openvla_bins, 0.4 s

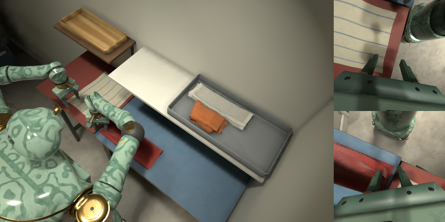R -345 92 1283, -6 66 75, -100 -6 -3, 42. L -498 -53 1285, 6 62 78, -61 64 -46, 60. Base. Camera 1960, 5 -54 -84

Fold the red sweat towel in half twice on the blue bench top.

136 116 117 148 160 151 97 128 128 128 128 128 128 139 128 128 128
